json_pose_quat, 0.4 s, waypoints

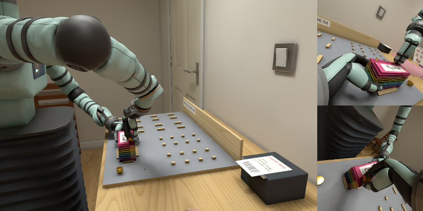R 370 -174 94, 0 -1 -100, -37 93 -1, 13, tips 12 26 104, 20 51 106, 5 52 104. L 363 -73 45, -11 -93 -34, -99 11 1, 58, tips 13 -4 104, 18 -74 105, 3 -74 105. Base. Camera 271 -861 392, 27 92 -27, 96 -29 -4
{"right": {"position": [0.370, -0.174, 0.094], "rotation": [0.000, 0.189, -0.982, 0.004], "gripper": 0.013, "thumb": [0.012, 0.026, 0.104], "index": [0.020, 0.051, 0.106], "middle": [0.005, 0.052, 0.104]}, "left": {"position": [0.363, -0.073, 0.045], "rotation": [0.430, 0.547, -0.610, 0.380], "gripper": 0.058, "thumb": [0.013, -0.004, 0.104], "index": [0.018, -0.074, 0.105], "middle": [0.003, -0.074, 0.105]}, "base": [0.000, 0.000, 0.000]}

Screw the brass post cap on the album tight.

{"right": {"position": [0.369, -0.174, 0.093], "rotation": [0.000, -0.158, -0.987, 0.002], "gripper": 0.000, "thumb": [0.014, 0.041, 0.099], "index": [0.018, 0.042, 0.103], "middle": [0.005, 0.046, 0.102]}, "left": {"gripper": 0.057, "thumb": [0.013, -0.005, 0.104]}}
